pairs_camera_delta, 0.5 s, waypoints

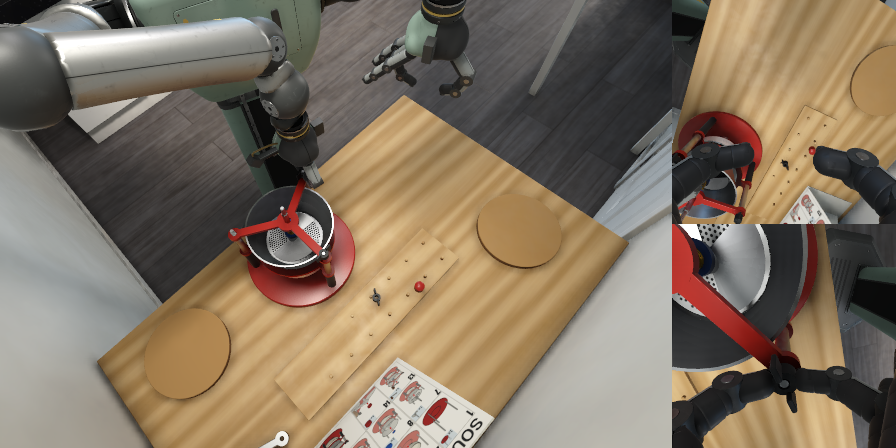R -66 -104 811, 5 42 91, -57 -73 37, 11, tips 0 -15 129, 23 87 141, 0 14 130, -23 83 144. L 159 -235 677, 7 43 90, 91 33 -23, 40, tips 0 29 129, 23 -102 129, 0 -28 130, -23 -102 129. Base. Camera 873, -7 -43 -90

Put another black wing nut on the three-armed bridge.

R: position x=+0 y=-1 z=+0 grip=+2 thumb thumb_x=+0 thumb_y=-1 thumb_z=+0 index index_x=+0 index_y=+0 index_z=+0 middle middle_x=+0 middle_y=+1 middle_z=+0 ring ring_x=+0 ring_y=+0 ring_z=+0 | L: position x=-1 y=-1 z=+0 rotation rx=+0.0 ry=-0.2 rz=+0.0 grip=+1 thumb thumb_x=+0 thumb_y=+0 thumb_z=-1 index index_x=+0 index_y=+0 index_z=+1 middle middle_x=+0 middle_y=-1 middle_z=+0 ring ring_x=+0 ring_y=+0 ring_z=+0 | base forward=+0 left=+0 turn_left=+0.0
